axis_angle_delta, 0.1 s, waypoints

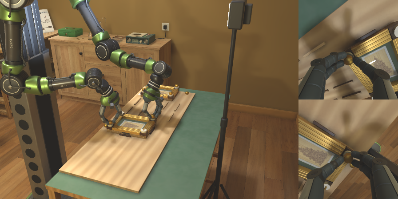R 375 -100 890, -5 -3 -100, -82 -56 6, 16, tips 0 -18 145, 12 15 146, -12 14 147. L 562 7 889, 4 5 -100, -67 -74 -6, 16, tips 0 19 145, 12 -12 145, -12 -15 147. Camera 888 -1212 1572, -25 87 -43, 96 27 -1

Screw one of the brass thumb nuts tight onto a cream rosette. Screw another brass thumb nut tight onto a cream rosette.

right position: 0.0 0.0 0.0; rotation: 0.00 0.00 1.00 52.0; gripper: 1.8; thumb: 0.0 0.0 0.0; index: 0.0 0.1 0.0; middle: 0.0 0.1 0.0
left position: 0.0 0.1 0.0; rotation: 0.00 0.00 1.00 54.2; gripper: 1.7; thumb: 0.0 0.0 0.0; index: 0.0 -0.2 0.0; middle: 0.0 -0.1 0.0
